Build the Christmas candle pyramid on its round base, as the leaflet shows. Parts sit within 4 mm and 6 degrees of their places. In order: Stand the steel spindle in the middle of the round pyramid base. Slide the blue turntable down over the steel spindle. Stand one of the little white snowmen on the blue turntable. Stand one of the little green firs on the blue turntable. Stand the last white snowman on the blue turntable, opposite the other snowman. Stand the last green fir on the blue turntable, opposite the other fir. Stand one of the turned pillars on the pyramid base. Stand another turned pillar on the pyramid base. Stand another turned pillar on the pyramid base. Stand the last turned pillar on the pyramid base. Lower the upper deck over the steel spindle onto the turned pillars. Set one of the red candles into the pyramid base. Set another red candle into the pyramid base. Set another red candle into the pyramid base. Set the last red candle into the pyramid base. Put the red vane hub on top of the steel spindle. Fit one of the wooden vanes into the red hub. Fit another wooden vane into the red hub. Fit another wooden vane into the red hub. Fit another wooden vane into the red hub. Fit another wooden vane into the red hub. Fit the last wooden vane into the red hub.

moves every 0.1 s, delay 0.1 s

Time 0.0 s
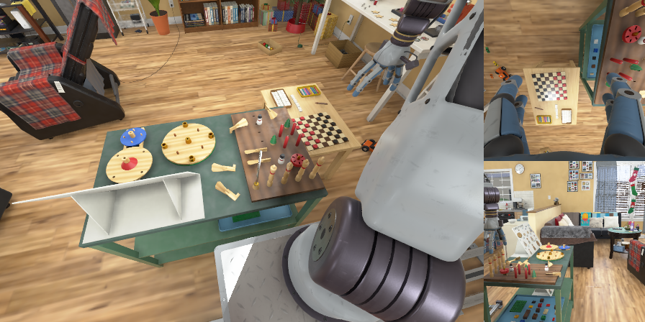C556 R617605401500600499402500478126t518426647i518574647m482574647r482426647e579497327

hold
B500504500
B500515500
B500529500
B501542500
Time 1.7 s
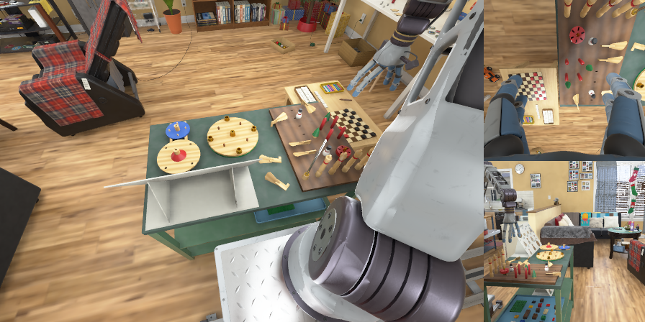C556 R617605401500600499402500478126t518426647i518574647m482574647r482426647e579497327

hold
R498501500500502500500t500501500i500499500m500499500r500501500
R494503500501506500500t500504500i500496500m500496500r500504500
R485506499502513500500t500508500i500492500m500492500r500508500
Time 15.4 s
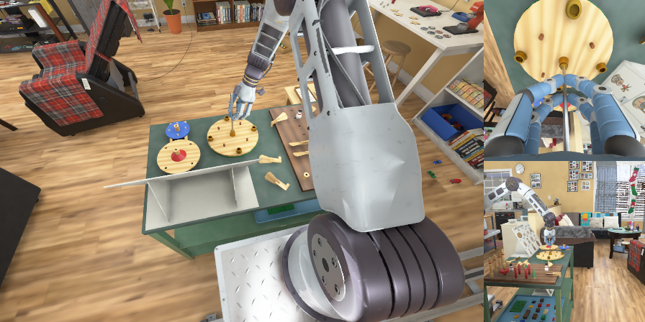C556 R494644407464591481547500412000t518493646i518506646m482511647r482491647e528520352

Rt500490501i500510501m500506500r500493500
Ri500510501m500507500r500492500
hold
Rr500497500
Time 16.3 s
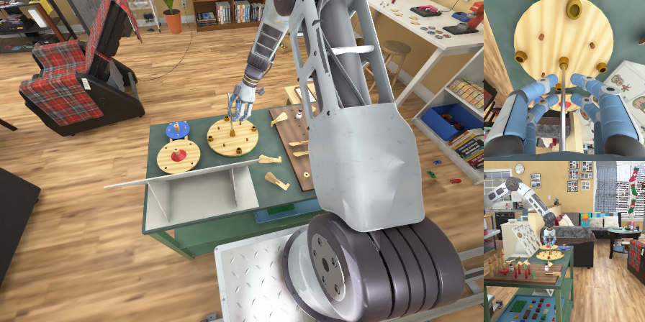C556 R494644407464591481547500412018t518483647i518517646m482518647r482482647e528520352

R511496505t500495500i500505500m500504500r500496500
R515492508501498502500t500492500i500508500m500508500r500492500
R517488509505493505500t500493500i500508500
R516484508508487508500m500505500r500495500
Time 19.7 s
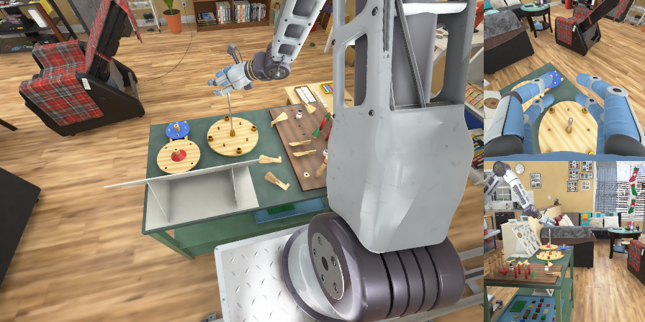C556 R479605407424553538545500589037t518474647i518527646m482526647r482474647e532493331

R442510508500502500500
R444510508500502500500
R448514508500502500500
R454525507501502500500
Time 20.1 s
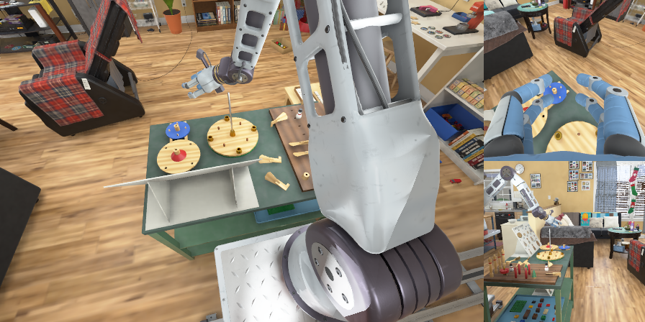C556 R451610411426554540548500588037t518474647i518527646m482526647r482474647e517500334

R461536506501502500500
R467545505500503500500
R472551504
R474553504500502501500
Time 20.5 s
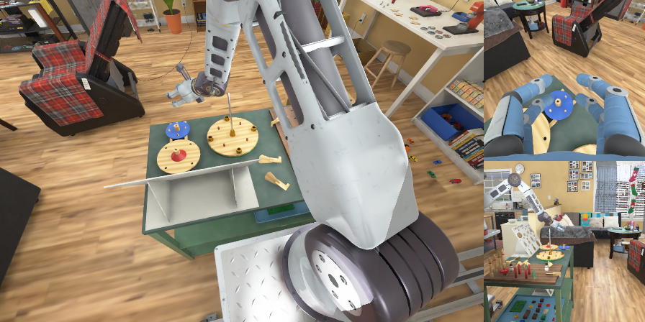C556 R433625414427554543551500586037t518474647i518527646m482526647r482474647e503513340

R476552504
R479544503501502500500
R484535502
R490521501
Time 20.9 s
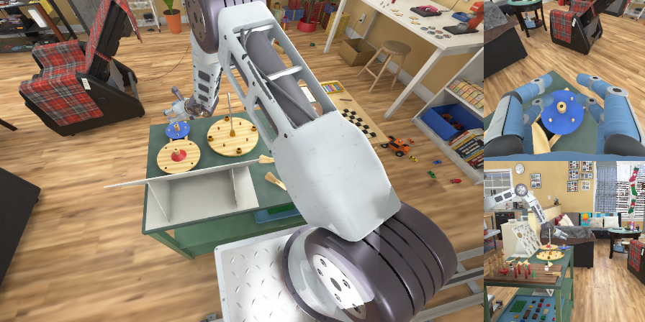C556 R423647415428553545553500585037t518474647i518527646m482526647r482474647e493533345

R495511501
R499504500
R500502500
hold
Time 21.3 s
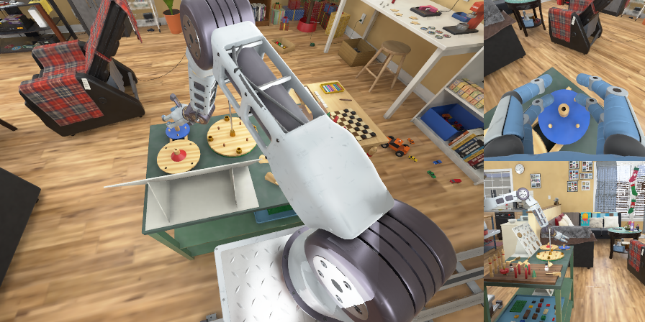C556 R420653416428553545553500585037t518474647i518527646m482526647r482474647e490539346

hold
hold
R502504498
R504509496
R504515496500499500500
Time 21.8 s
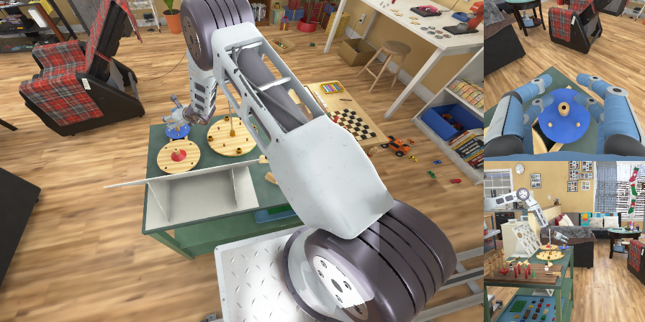C556 R420655415428553545553500585037t518474647i518527646m482526647r482474647e490539346

R503519497t500503500i500499500m500497500r500502500
R502517498t500505500i500495500m500495500r500505500
R501511499
R500505500t500501500i500499500m500499500r500501500
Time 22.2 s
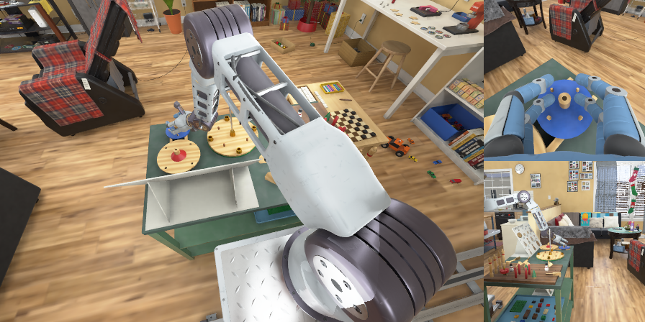C556 R421661414428553545552500585033t518476647i518525646m482524647r482476647e490544348

Rt500505499i500495499m500493498r500506499
R500500500t500501500i500498500m500499500r500501500
Rt500504500i500497500m500497500r500503500
Rt500505500i500496500m500496500r500504500
Ri500496500m500495500
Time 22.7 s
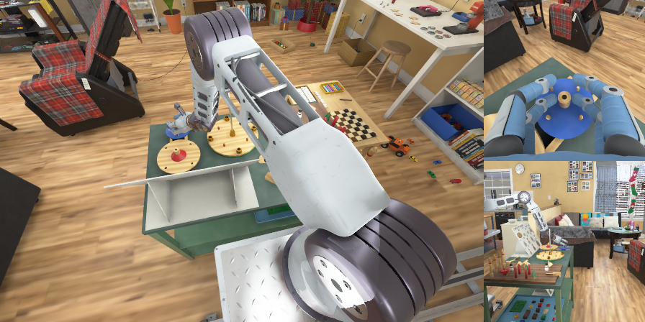C556 R421663414428553545553500585024t518481647i518520646m482520647r482480646e490545348

Ri500496500m500496500r500505500
Ri500496500m500501500r500499500
Rt500503499i500496499m500494498r500506498
Rt500508497i500490496m500486495r500513495
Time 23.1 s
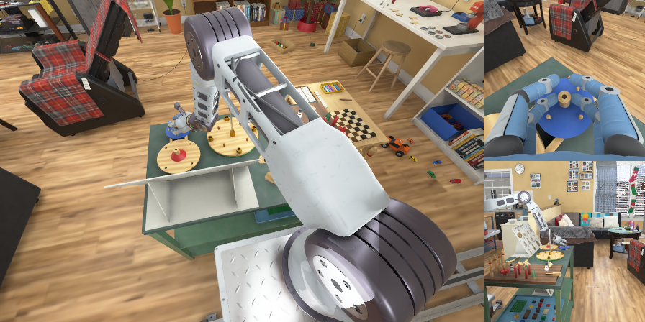C556 R421662414428553545552500585013t518486646i518515646m482518647r482482647e490545348

Rt500512495i500485493m500480492r500519492
Rt500508496i500489495m500482493r500518493
Rt500493503i500507504m500498500r500503500
Rr500504500
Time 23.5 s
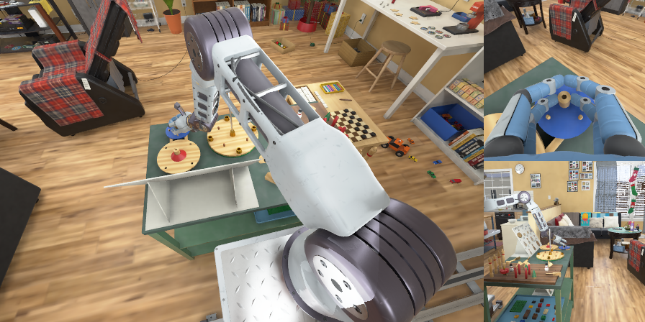C556 R421663414428553545552500585000t518494643i518506642m482516646r482483646e490545348

Rm500497500
R500499500r500506499
R500496500m500495499r500506499
R500491500r500507499
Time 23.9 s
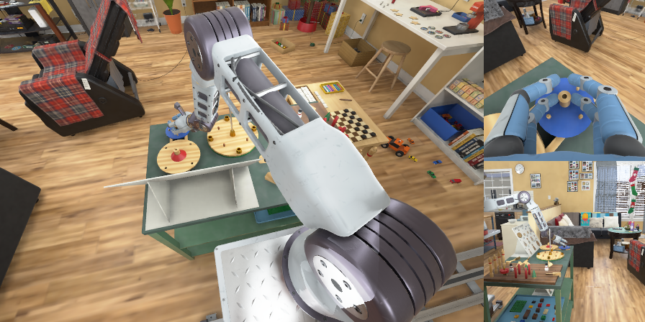C556 R421662414428553545552500585011t518486647i518514647m482517648r482483647e490545348

R500485500m500493498
R500479500r500507498
R503473500m500492497r500508497
R506465500m500491497
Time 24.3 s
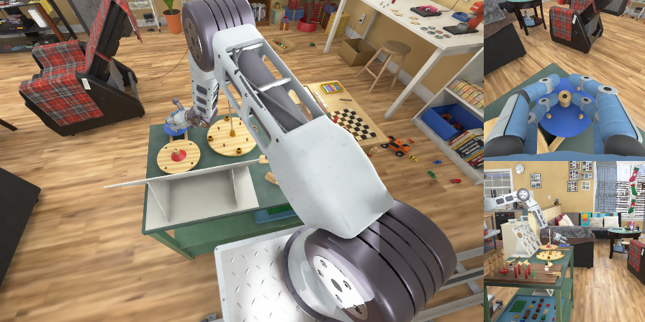C556 R421655414428553545552500585012t518486647i518514647m482517648r482483648e491540347

R511458499500499500500r500509497
R515451498500498500500m500490497
R519446497500498500500m500490496r500509496
R521443497499498500500m500489496r500510496
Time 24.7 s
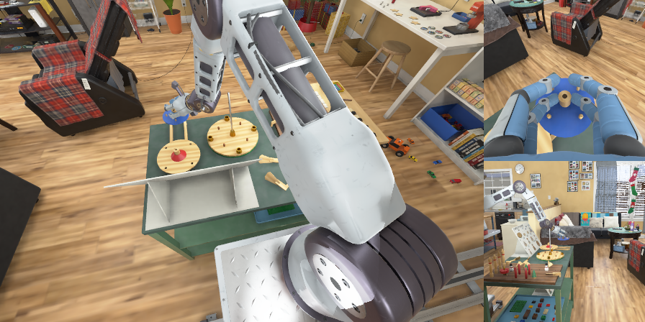C556 R427635413427553544551500586012t518486647i518514647m482517648r482484648e496524343

R522443497499498500500
R523445498500498499500m500489496r500511496
R528450497m500488496
R535457496500498500500m500488495r500512495
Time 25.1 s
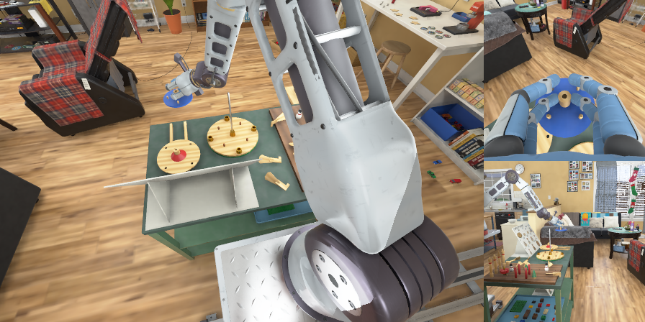C556 R437611412426553542549499587012t518486647i518514647m482517647r482484647e507505335

R543468495m500487495
R550479494500498500500
R556487493500498500500m500486495r500513495
R559493492500498500500
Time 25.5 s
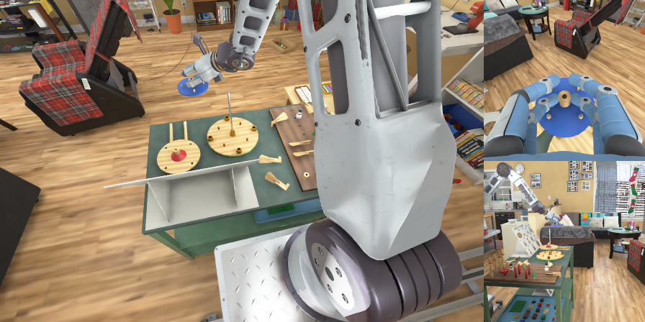C556 R457598409425553540547499588012t518486647i518514647m482516647r482484647e520492328

R557497492500498500500r500514495
R552500493500498500500m500485494r500514494
R542502495
R528505497500499499500m500484494r500515494
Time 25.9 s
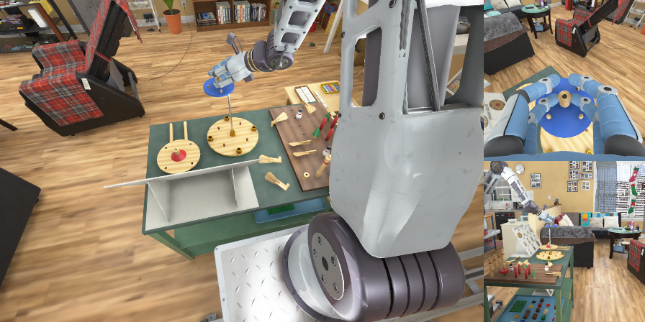C556 R479597406424553538545499589012t518486647i518514647m482516647r482484647e534488326

R515505499
R506504500r500516494
R502503500m500483493
hold
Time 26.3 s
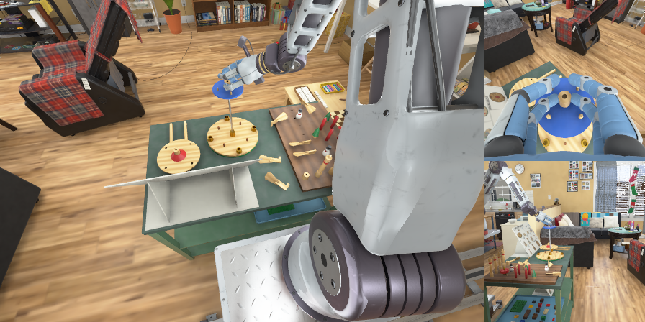C556 R487599405424554538544499590012t518486647i518514647m482516647r482484647e539488327

Rm500482493r500517494
hold
Rr500518493
Rm500481493
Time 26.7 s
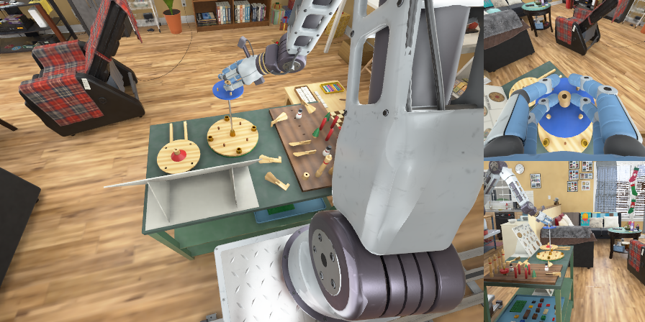C556 R487599405424554538544499590012t518486647i518514647m482516647r482484647e539488327

Rm500481492
Rr500519492
Rm500481492
R500501500m500480492r500520492
R500503499
R500505499
R500507500m500480491r500521491
R500507500m500479491
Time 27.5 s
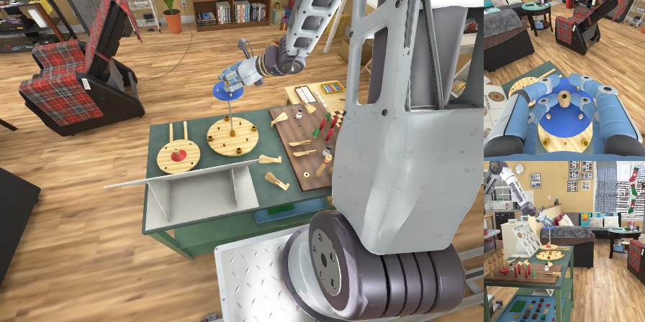C556 R487600405424554538544499590012t518486647i518514647m482516647r482484647e538489327

R500506500r500522491
hold
hold
Rm500478490r500523490
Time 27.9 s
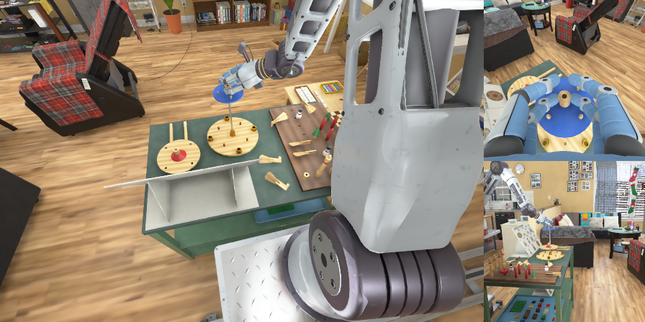C556 R487603405424554538544499590012t518486647i518514647m482516647r482484647e538490329

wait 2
Rm500477490
Rr500524490
Rm500477489
Rm500476489r500524489
R501504499r500525489
R502509499
R503515499
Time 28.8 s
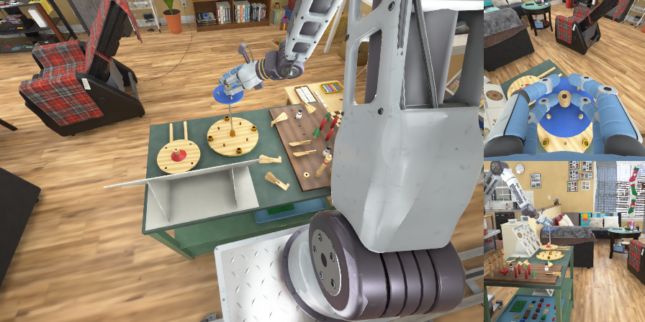C556 R487604405424554538544499590012t518486647i518514647m482516647r482484647e538491329

R504519499m500475488r500525488
R503527499r500526488
R501535499
R500541499
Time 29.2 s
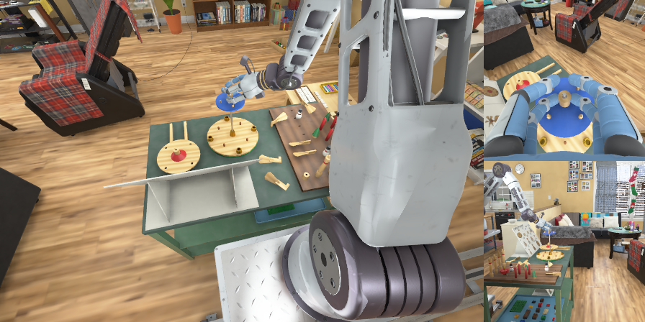C556 R488612405424554538544499590012t518486647i518514647m482516647r482484647e539496335

R501544500m500474488
R501545500m500474487r500527487
R500545500
R500544500m500473487
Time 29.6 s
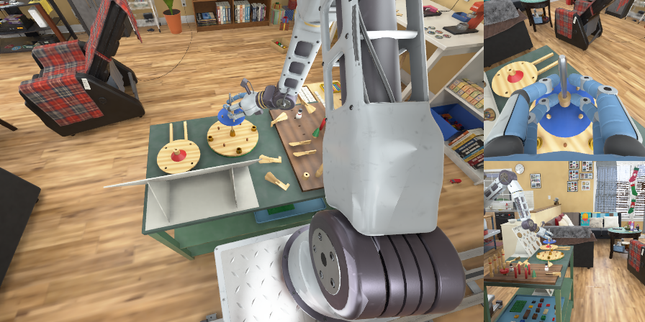C556 R489633404424554537544499590012t518486647i518514647m482516647r482484647e538509346

R500542500
R500535499r500528486
R500523500
R500513500m500472486
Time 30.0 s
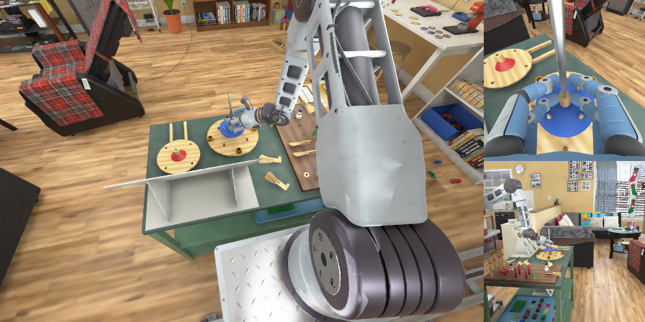C556 R489649404424553538544499590012t518486647i518514647m482516647r482484647e538524355

R500509500r500528486
R500506500t500496500i500504500m500476487r500525487
Rt500493500i500507500m500480488r500521488
R500500499t500490500i500510500m500484489r500516489
